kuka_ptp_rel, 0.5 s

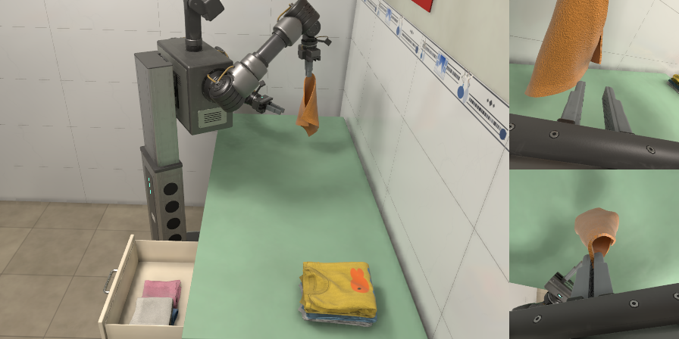R joints 130 1 -118 81 -69 39 -9, 559 -49 1177, 8 0 -100, -4 -100 0, 3. L joints 67 39 -116 127 32 -26 -120, 464 11 991, 52 -84 -17, -83 -54 12, 25. Torso joints 758. Base. Camera -548 -1575 1838, 41 74 -53, 88 -47 3

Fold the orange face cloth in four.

R: GRIP(0.1)
